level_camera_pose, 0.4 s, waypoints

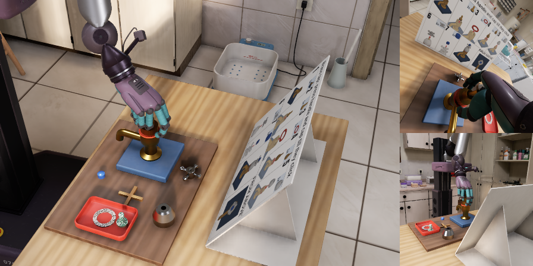R -101 822 912, -2 100 -1, 83 1 -55, 49, tips 15 14 124, 24 79 125, 6 79 125, -10 40 66, -21 39 60. Camera 946, 1 68 73, 100 -2 0
R475705478498600499583501445049t500500500i500500500m500500500r500500500l500500500

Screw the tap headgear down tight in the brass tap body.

R475705478500600500594500535050l501500499
